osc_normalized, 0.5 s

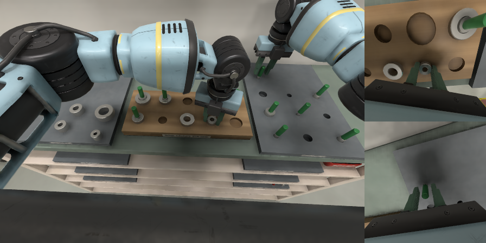R 691 -278 53, 0 1 -100, -2 -100 -1, 30. L 466 -78 39, 1 0 -100, -31 -95 0, 29. Base. Head 3 56. Camera 185 3 437, 56 2 -83, 4 -100 0

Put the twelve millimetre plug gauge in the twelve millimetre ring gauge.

[0.000, 0.001, 0.004, 0.000, 0.000, 0.000, 1.00, 0.001, 0.001, 0.005, 0.000, 0.000, 0.000, 0.28, 0.000, 0.000, 0.000, 0.000, 0.000]
